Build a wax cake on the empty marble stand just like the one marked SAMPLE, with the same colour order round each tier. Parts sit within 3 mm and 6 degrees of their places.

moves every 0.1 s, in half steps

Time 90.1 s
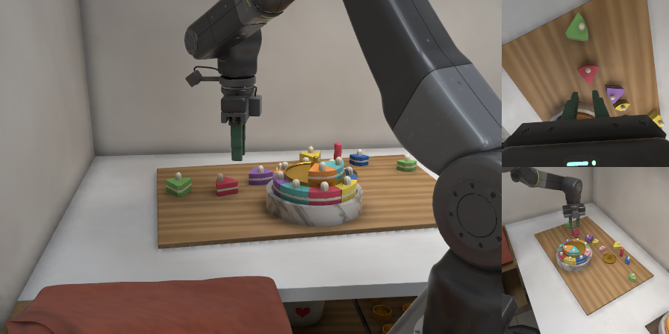C520 R491595520500600500512500599026e524484448

R441532522500492500500
R462528513
R481520505502498501500
hold
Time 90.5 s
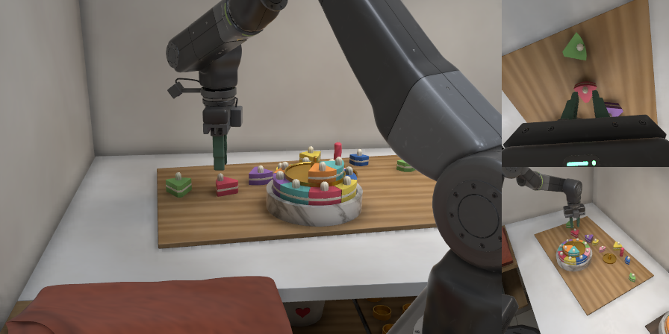C520 R484600523500600500509500600026e517492452

R501500498
hold
hold
R500512498
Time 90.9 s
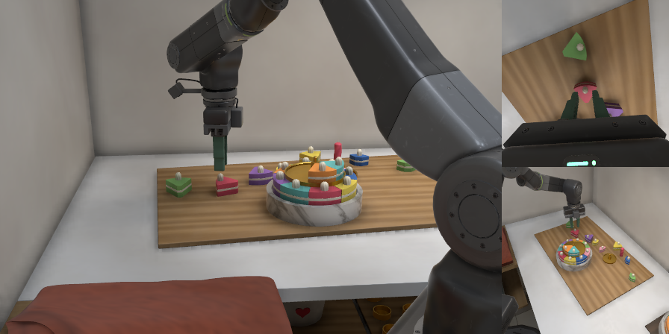C520 R484601523500600500509500600026e518492452

R500526498
R500532498
R500526498500500500474
R500516498
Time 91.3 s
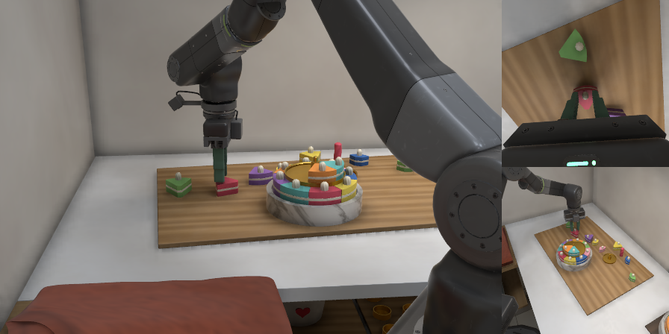C520 R484607523500600500509500600026e516494454

hold
hold
hold
hold
R501494498
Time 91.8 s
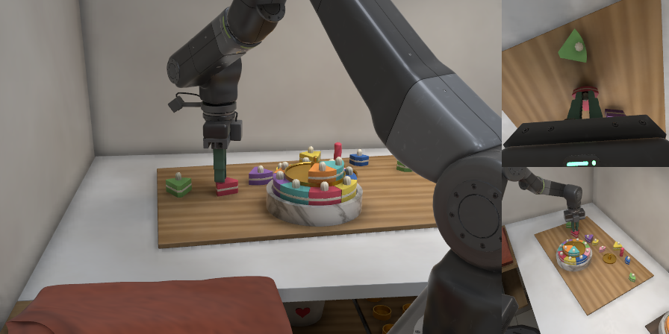C520 R484607523500600500509500600011e516495454

R503480497500502500500
R507464496500508500500
R519448495500522500500
R533440492500538500500
